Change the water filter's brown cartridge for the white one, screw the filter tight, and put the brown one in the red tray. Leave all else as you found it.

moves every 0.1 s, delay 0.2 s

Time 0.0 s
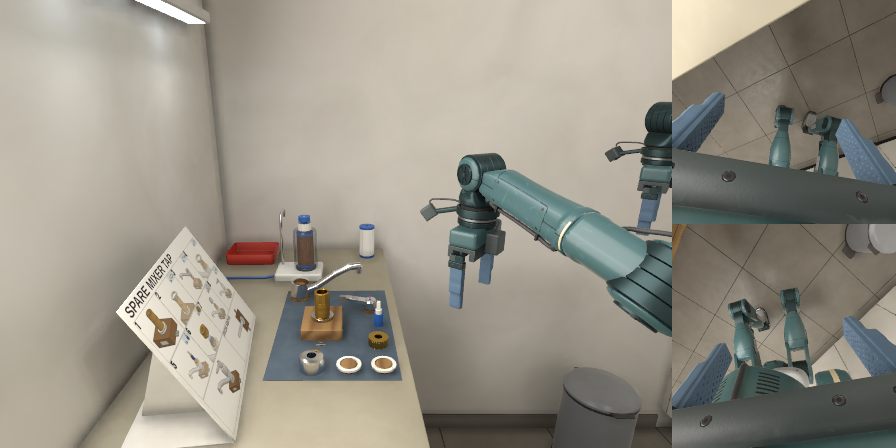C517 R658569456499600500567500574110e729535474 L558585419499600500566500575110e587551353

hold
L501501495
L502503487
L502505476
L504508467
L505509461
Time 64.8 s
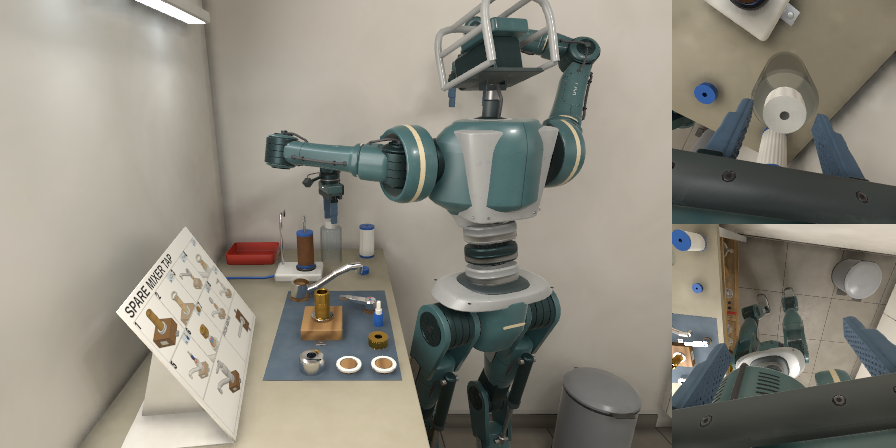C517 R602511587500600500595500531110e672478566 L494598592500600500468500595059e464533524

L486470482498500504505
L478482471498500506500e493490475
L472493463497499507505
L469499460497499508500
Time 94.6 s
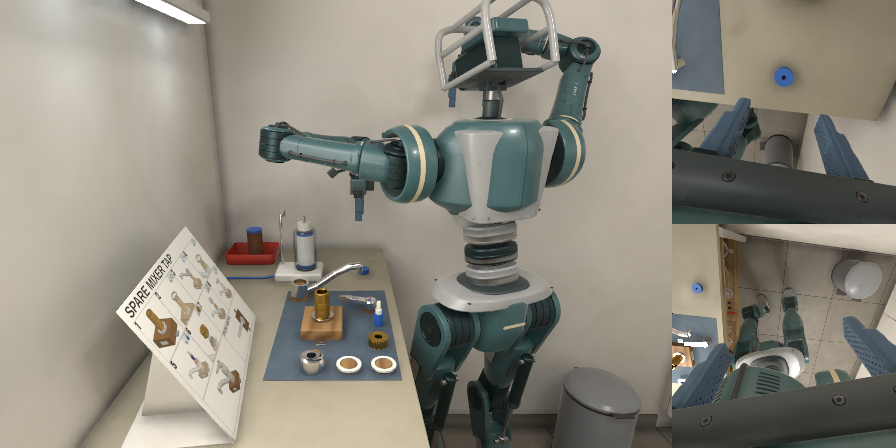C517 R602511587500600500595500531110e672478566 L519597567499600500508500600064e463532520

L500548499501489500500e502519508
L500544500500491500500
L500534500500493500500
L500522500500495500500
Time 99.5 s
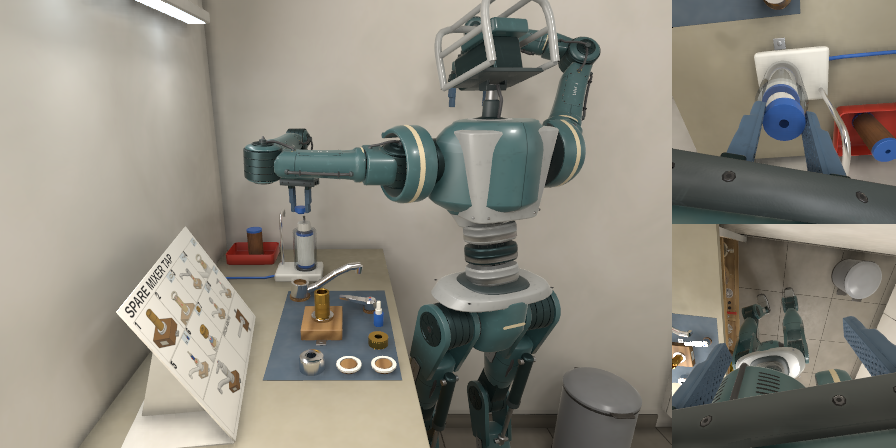C517 R602511587500600500595500531110e672478566 L471585560500600500406500534036e458536486

L503501507e500495508
L505503513e499494513
L505505513e500495514
L503507509
L501506505
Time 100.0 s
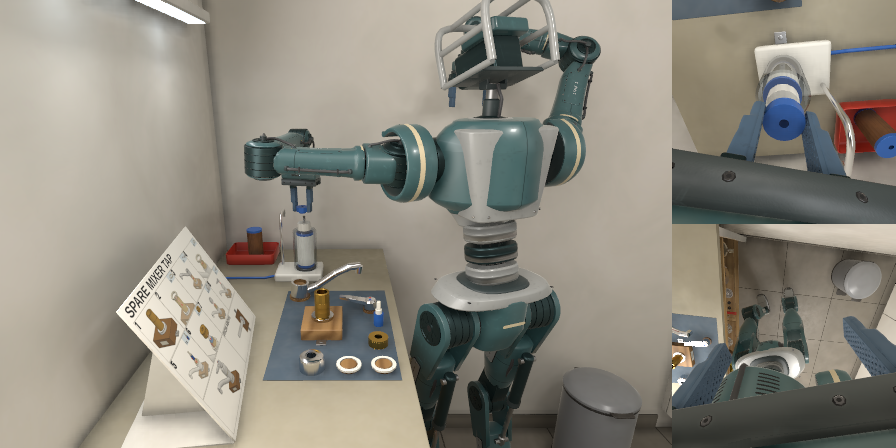C517 R602511587500600500595500531110e672477566 L473586564500600500406500534036e458534490

L501507501
L501507500
L500506500500497500500
L500504500500481500500
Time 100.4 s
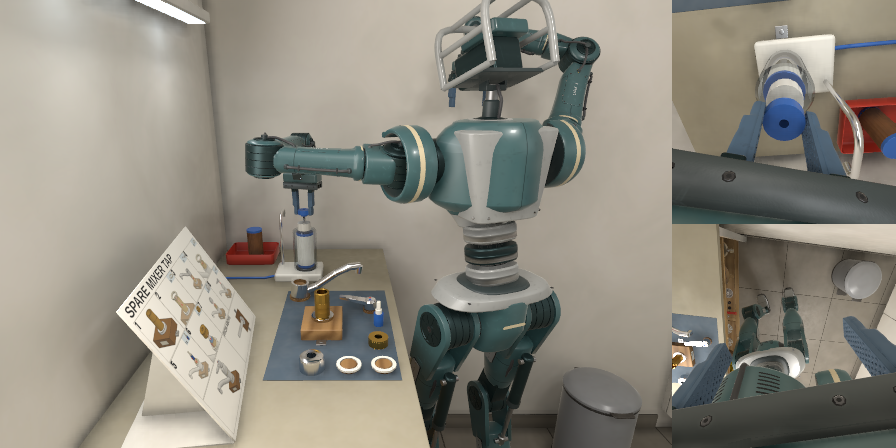C517 R602511587500600500595500531110e672478566 L473589565500600500406500534036e458534492

L500502500500464500500
L500500500500456500500
L500499500499454500500
L500500500499455500500
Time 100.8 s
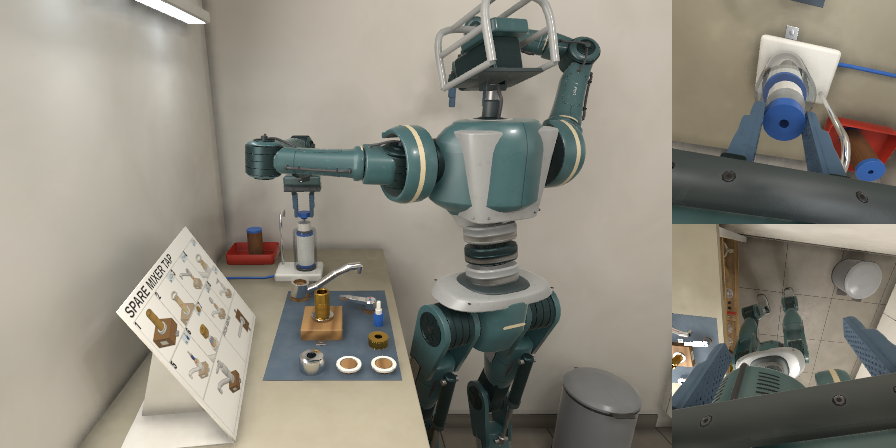C517 R602511587500600500595500531110e672478566 L473590566500600501401500489036e458535492

L500500500500458501500
L500500500500474501500
hold
hold
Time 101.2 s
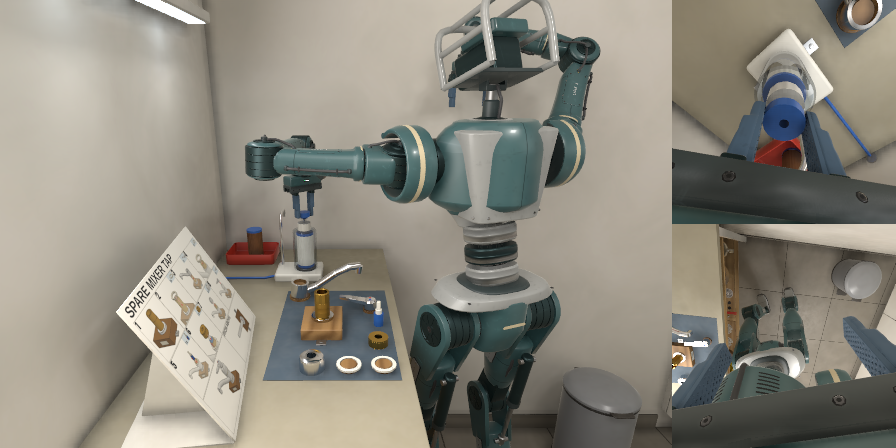C517 R602511587500600500595500531110e672478566 L473590565500600500422500437036e458535492

hold
L500506500
L500510500500503500500
L500508500500521499500e500499499
L501503500500541499500e500497500
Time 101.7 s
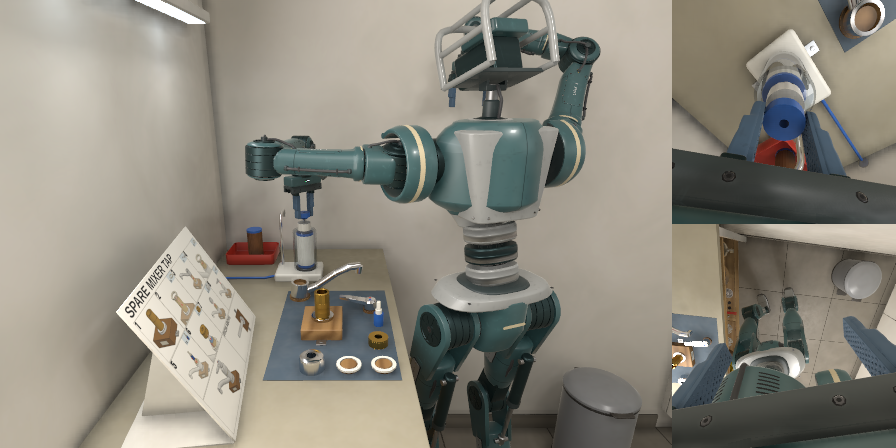C517 R602511587500600500595500531110e672478566 L473592565500600500422500437036e457535492

L501503500500550500500
L501503500500552499500
L500502500500552499500
L500502500500551499500
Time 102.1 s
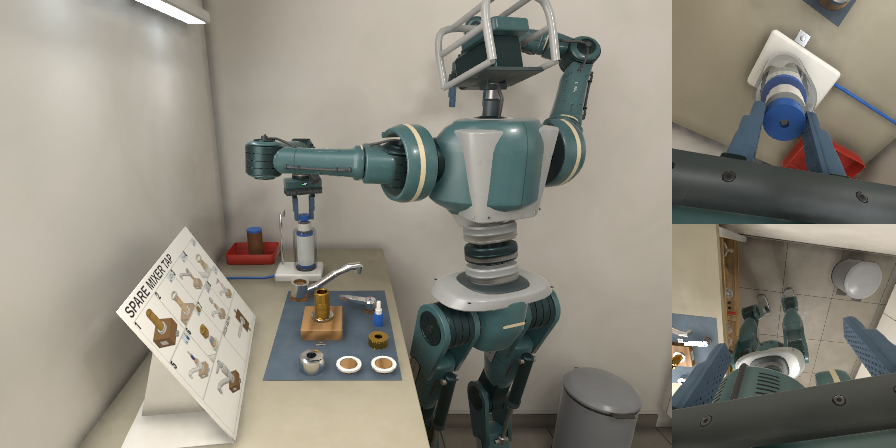C517 R602511587500600500595500531110e672477566 L473593565499600500400499492036e457535492

L500502500500551499500
L500502501500552499500e500499499
L500502501500551499500
L500502501500552499500
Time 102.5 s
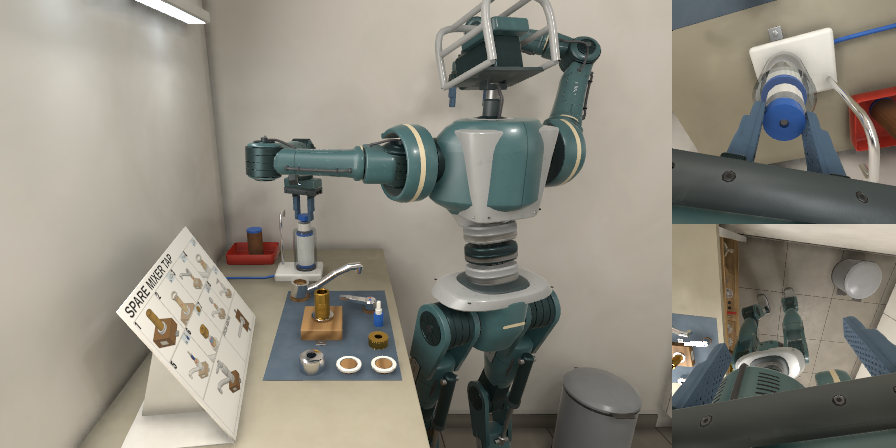C517 R602511587500600500595500531110e672477566 L473593565499600500423499564036e457535492

L500503501500551499500
L500503501500551499500
L500502501500551499500e501498502
L500502501499552499500
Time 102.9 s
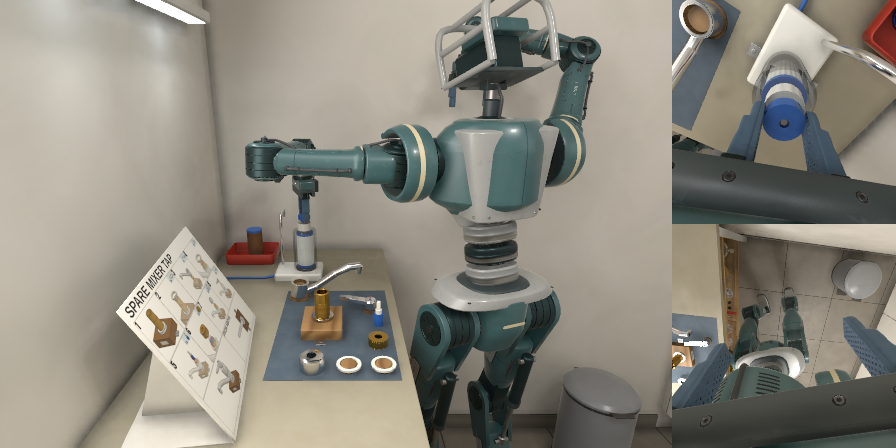C517 R602511587500600501595500531110e672477566 L473593565499600501490499599036e457536492

L500502501499552499500
L500502501500551499500
L500502501500551499500
L500502502500551499500e500498501
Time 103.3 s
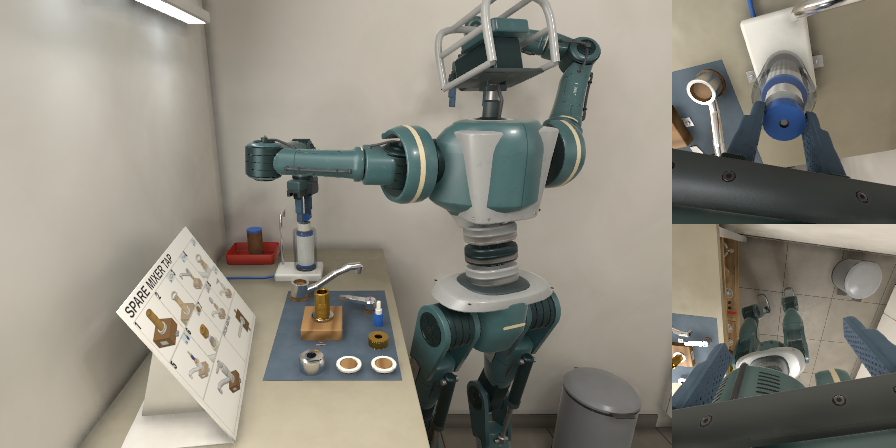C517 R602511587500600500595500531110e672478566 L473593565500600500563500578036e457536492

L500502502500551499500
L500502502500549499500
L500502502500530499500
L500502502500510499500
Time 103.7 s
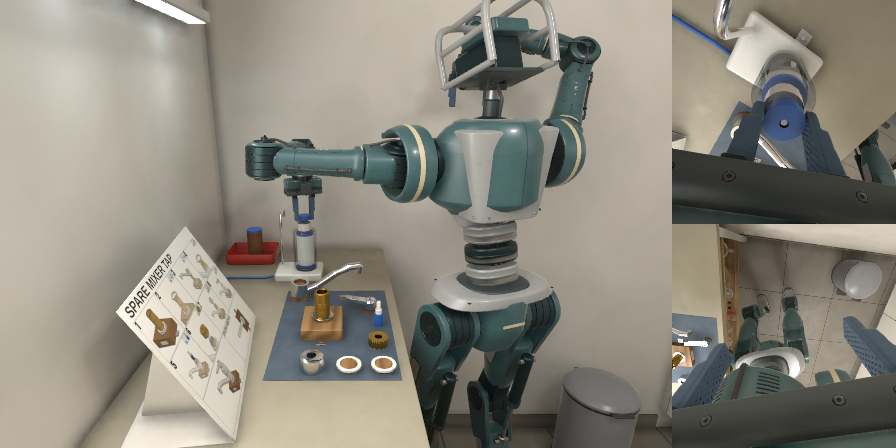C517 R602511587500600501595500531110e672477566 L473593565499600500599501512036e457535492

hold
hold
L500502502500478499510
L500502502500454500500
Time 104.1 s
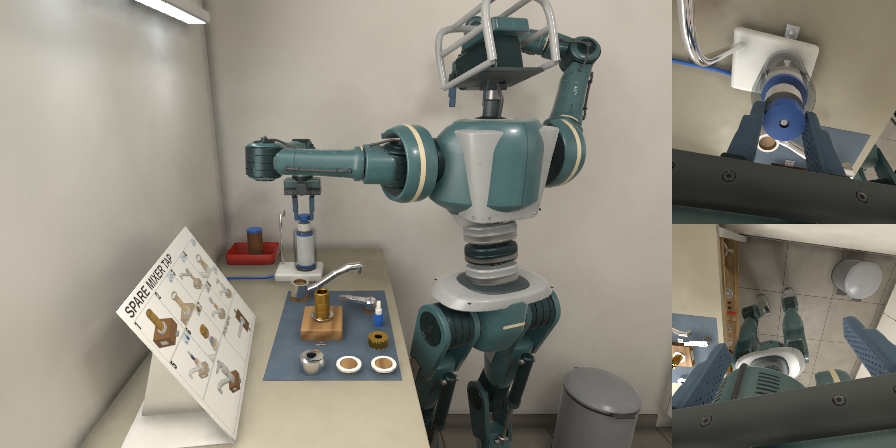C517 R602511587500600501595500531110e672477566 L473593565499600500600501495036e457535492

L500502501500446500500
L501500499500447500500e500498498
L501499499500446500500
L500500500500446500500
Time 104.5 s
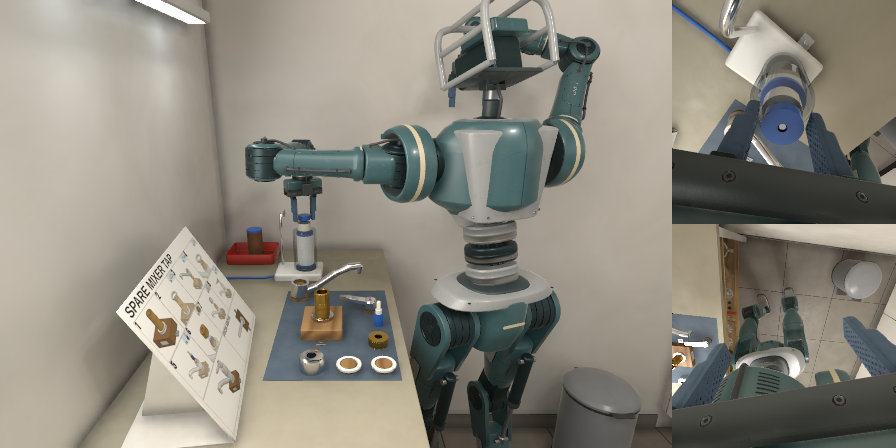C517 R602511587500600500595500531110e672477566 L473594566500600500582500557046e457535492

L500501501500446500500
L500500500500446500500e501498501
L500499500500445500500
L500499500500446500500
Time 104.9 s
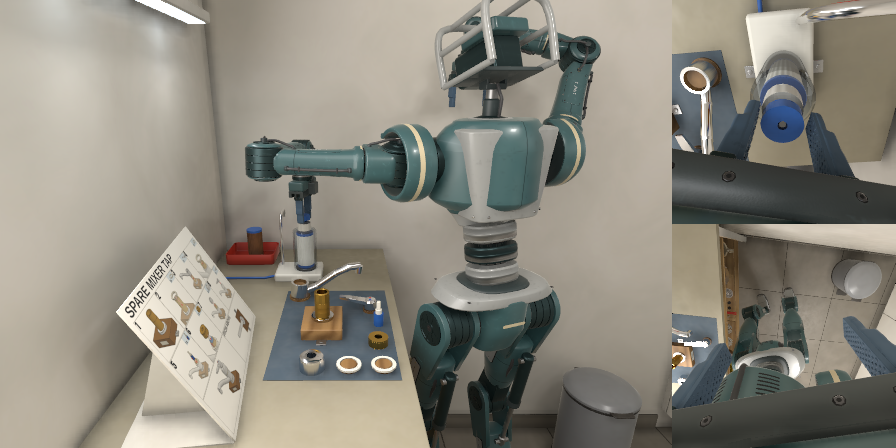C517 R602511587500600500595500531110e672478566 L473594566500600500513500599046e457535492

L500500500499445500500
L500500500499445501500
L500501500500446501500e500498499
L500500500500447500500
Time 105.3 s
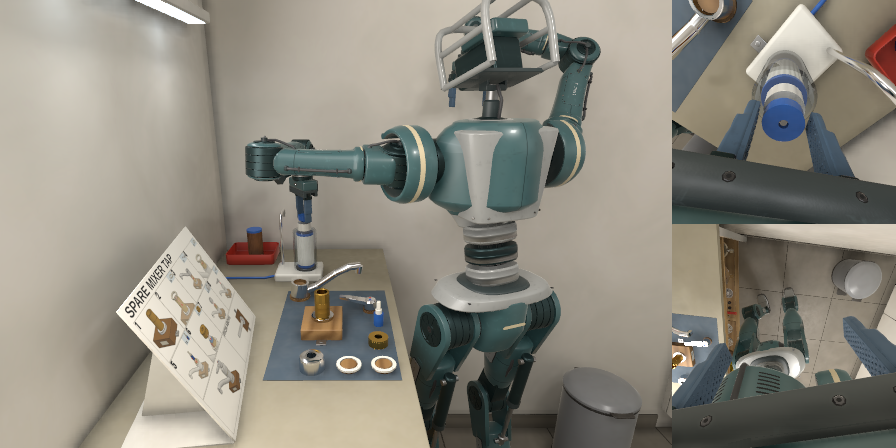C517 R602511587500600500595500531110e672478566 L473593566500600500435500576046e457536492

L500500500500446500500
L500500500500446501500
L500500500500445501500
L500500500500445500500e501497501
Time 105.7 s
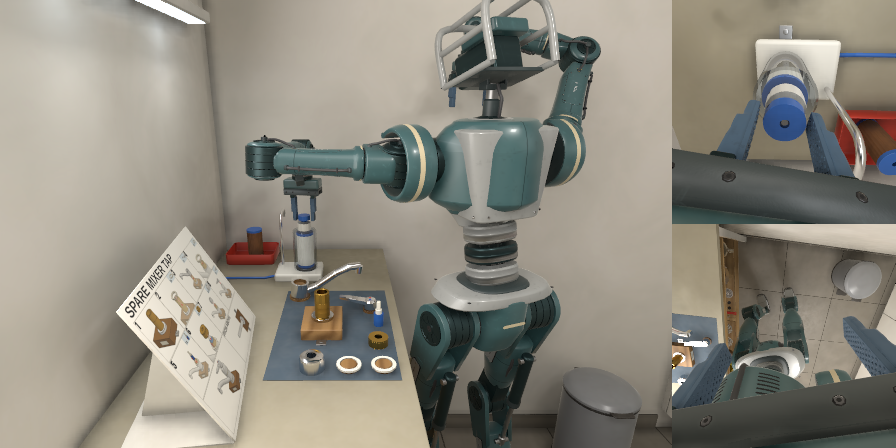C517 R602511587500600500595500531110e672477566 L473593566500600500400500504046e457535492

L500500500500446500500
L500499500500447500500
L500500499499447500500
L500500500499446500500
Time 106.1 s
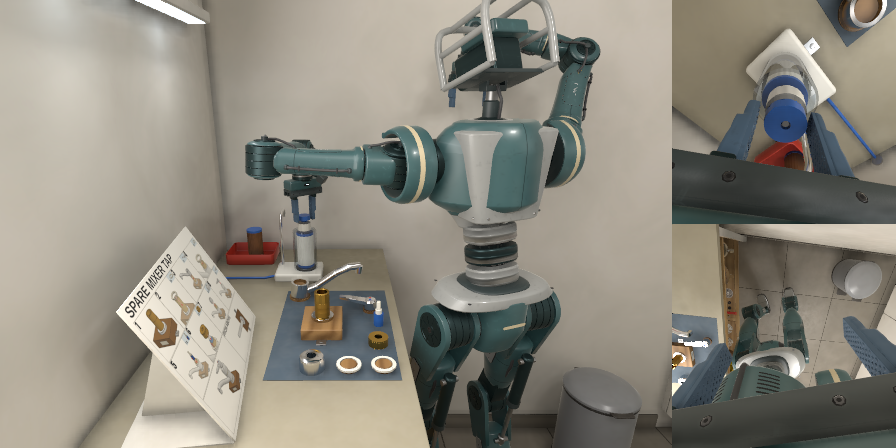C517 R602511587500600500595500531110e672478566 L473593566500600501430500428046e458535492

L500500500500445500500
L500500500500446501500e500497499
L500500500500446501500
L500500501500446500500
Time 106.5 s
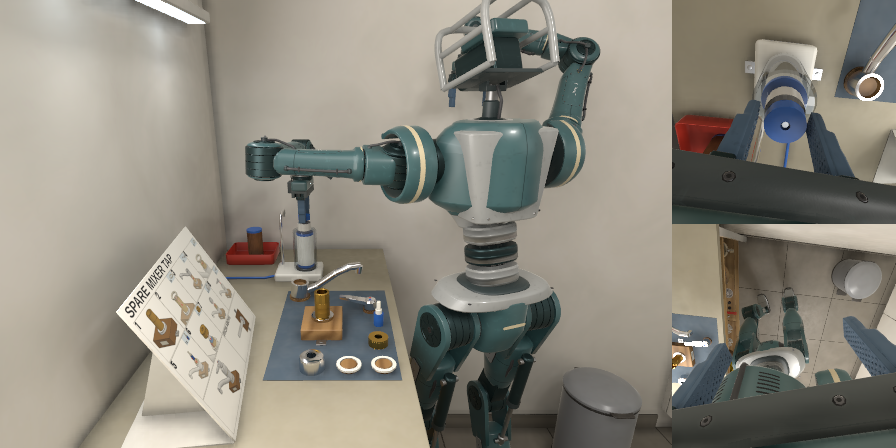C517 R602511587500600500595500531110e672478566 L473593565500600500506500400046e458535492

L500501500499446500500
L500500500499449500500
L500499500500469500500
L500500500500490500500
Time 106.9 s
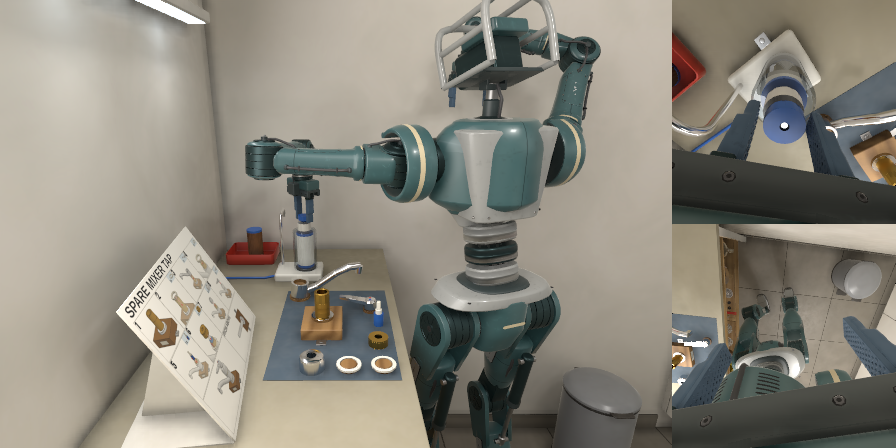C517 R602511587500600500595500531110e672477566 L473593566500600500577500437046e457535492

hold
L500500500500500500460
L500500500500500500460
L500500500500500500460
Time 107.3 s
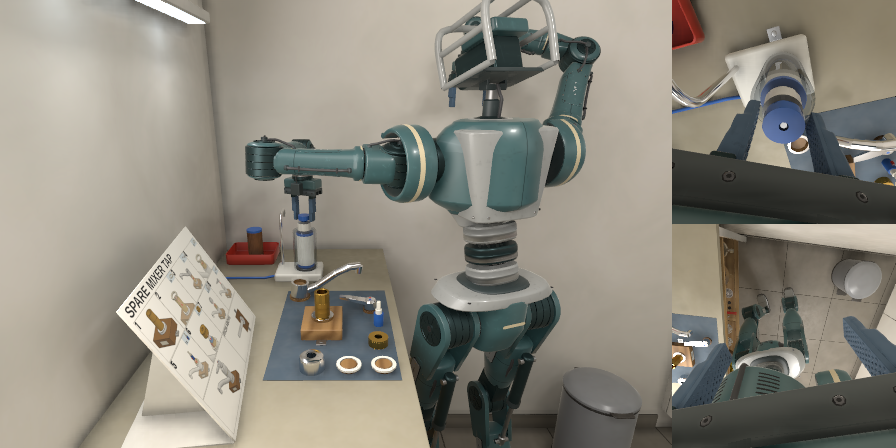C517 R602511587500600500595500531110e672477566 L473593566500600500588500452045e457535492

hold
L500500500500504500500
L500500500500523500500
L500500500500544500500e500497498
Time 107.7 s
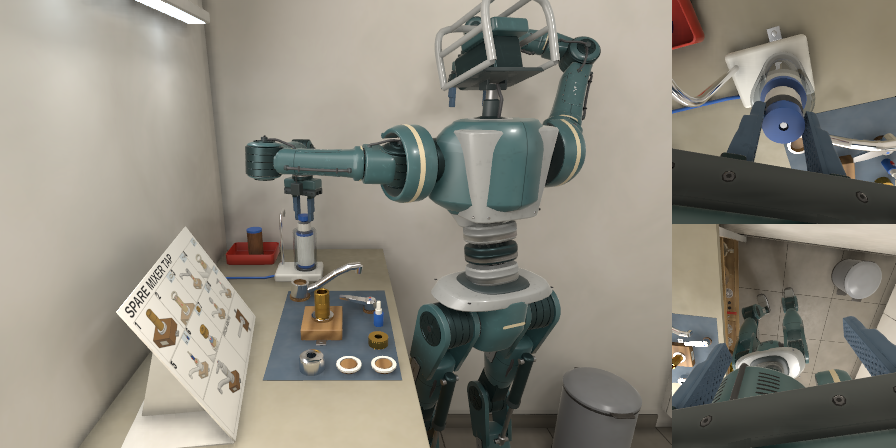C517 R602511587500600500595500531110e672477566 L473593566500600500587500451036e457535492

L500500500500553499500
L499500500500554499500
L499500500501554499500
L499500501500555499500
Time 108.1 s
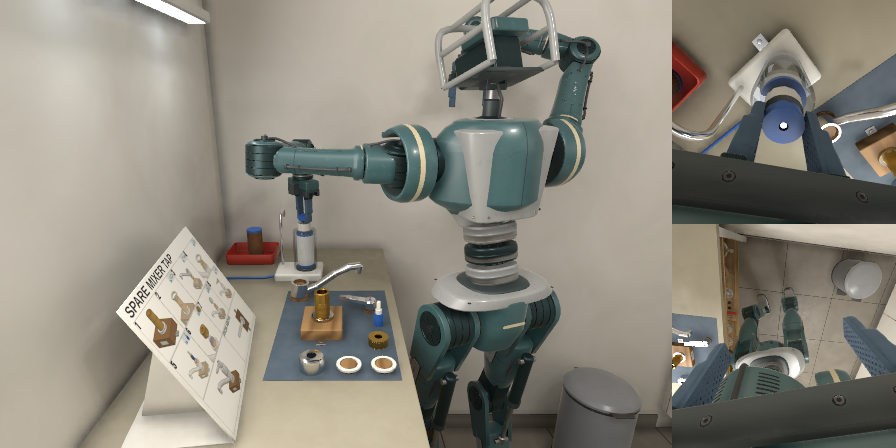C517 R602511587500600500595500531110e672477566 L473593565500600500540500408036e458535492

L499500501500554500500
L499500501501554500500e501497501
L499500502501554500500
L499500502501554499500
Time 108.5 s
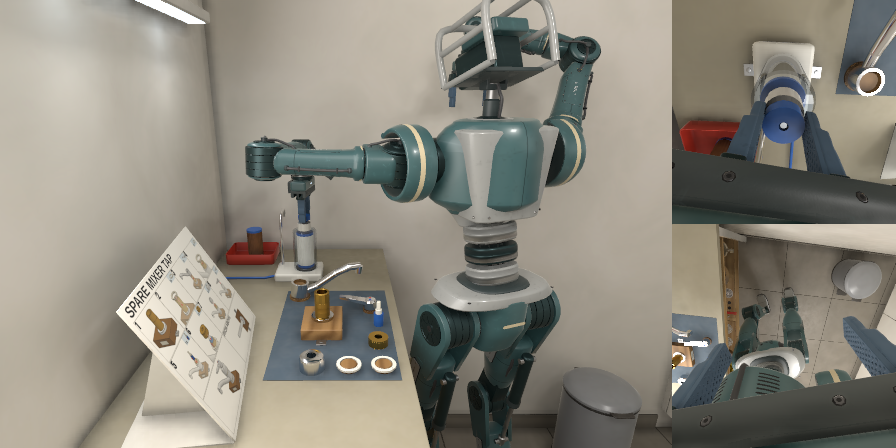C517 R602511587500600500595500531110e672478566 L473593565500600500459500409036e458535492

L499500502501554499500
L499500502501555499500
L500500502501555499500
L500500503501554499500e500498500
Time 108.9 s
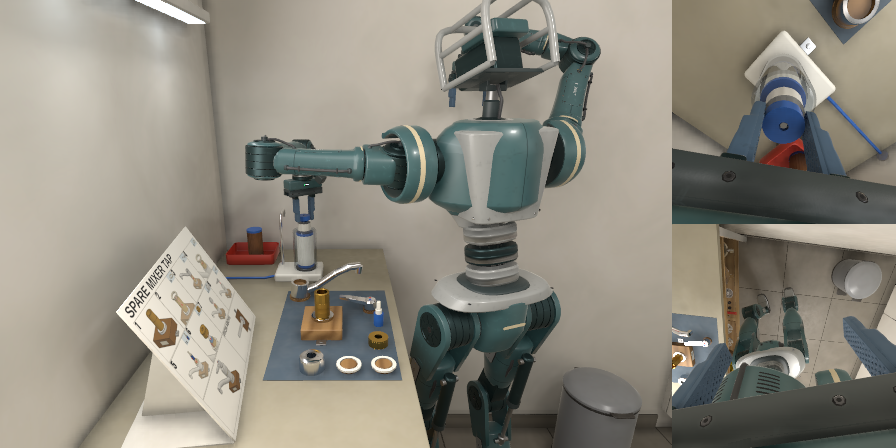C517 R602511587500600500595500531110e672478566 L473593565499600499405499469036e457535492

L500500503501555498500
L501500503501554498500
L501500502500554498500
L501500502500555498500
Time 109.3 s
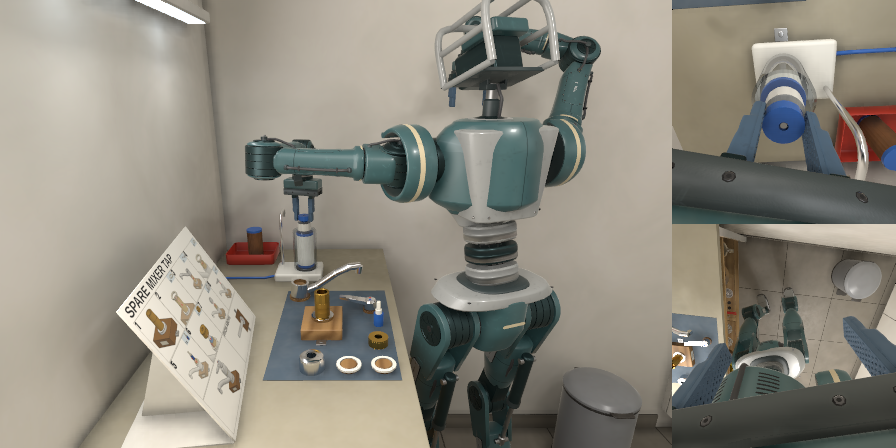C517 R602511587500600501595500531110e672477566 L473593565499600500413499550036e457535492

L501500502500555498500
L502500502500554499500e501497503
L502500502500555499500
L502500501500555499500
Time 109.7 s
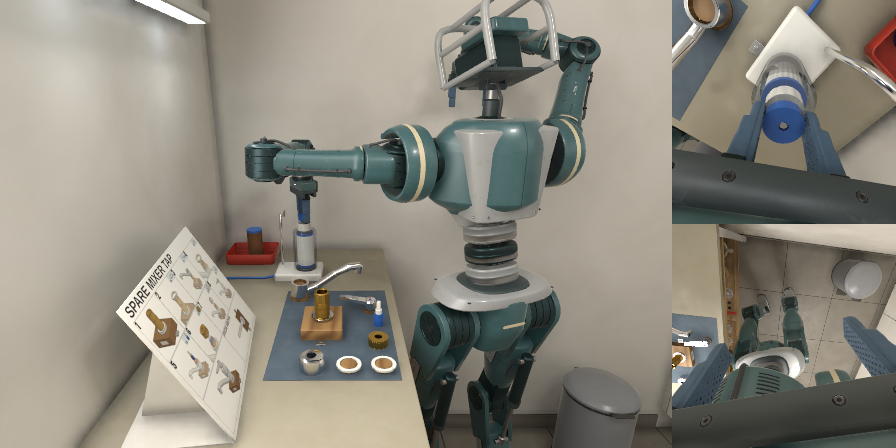C517 R602511587500600500595500531110e672478566 L473593565499600500479499598036e458535492

L502500501500554499500
L502500501500554499500
L502500501500555499500
L502500500500555499500e500498500
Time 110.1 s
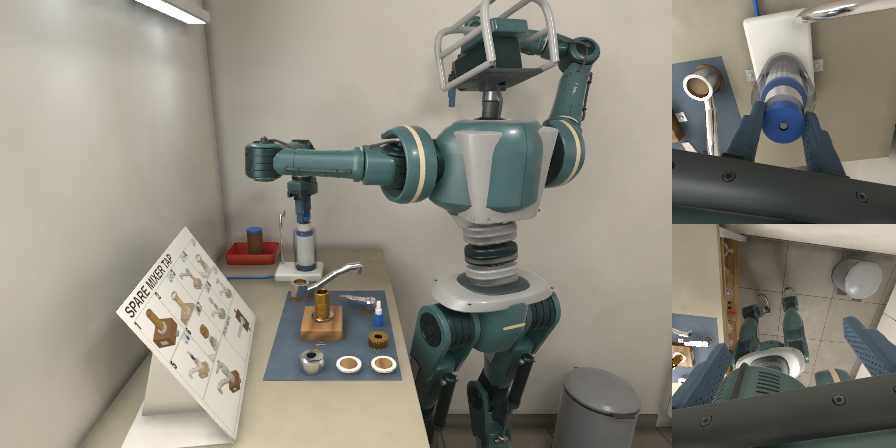C517 R602511587500600500595500531110e672478566 L473593565499600500558500582036e457536492

L501500500500555499500
L501500500500550499500
L501500500500531499500
hold
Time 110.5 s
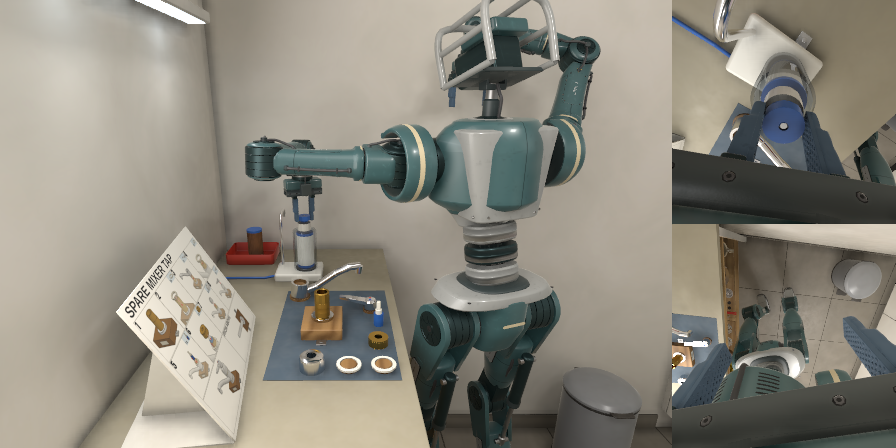C517 R602511587500600500595500531110e672477566 L473593566499600501599501512036e457536492

hold
hold
L500500500499477499511
L500500500499454499500
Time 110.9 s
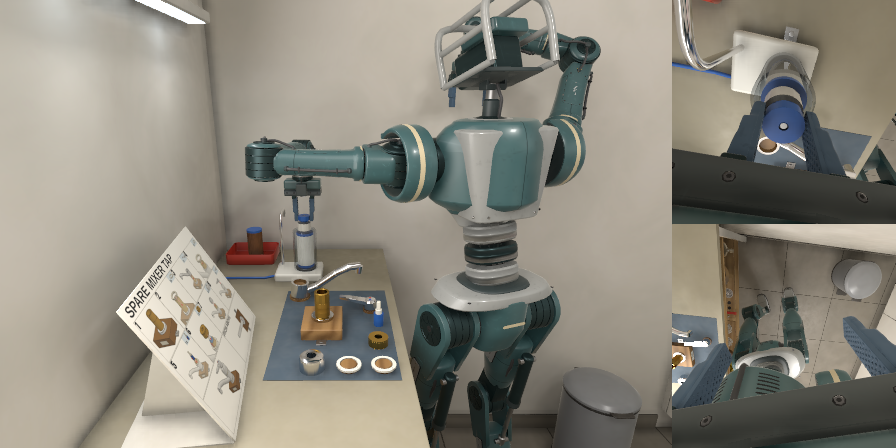C517 R602511587500600500595500531110e672477566 L473593566499600501600501494036e457536492

L501500500500446500500e500498499
L500500500500446500500
L500500500500445500500
L500500499500445500500
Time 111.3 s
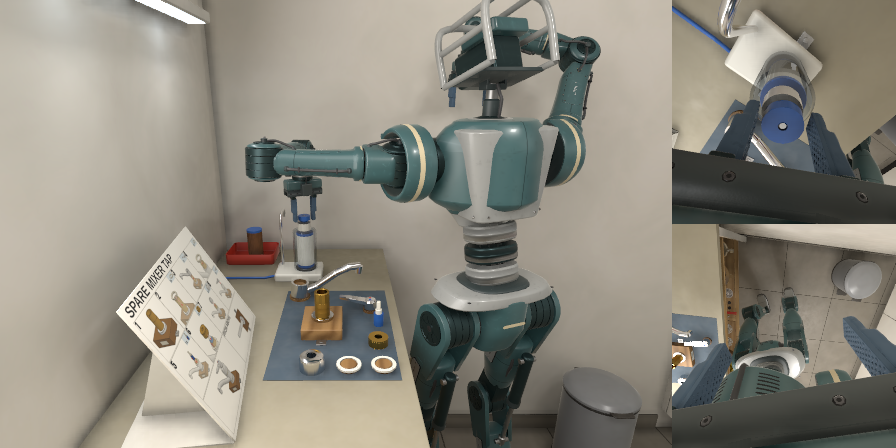C517 R602511587500600500595500531110e672477566 L473593566499600500583500556047e457535492

L500500500500446500500
L500500500500446500500e501496500
L500500500499446500500
L500499500500445500500
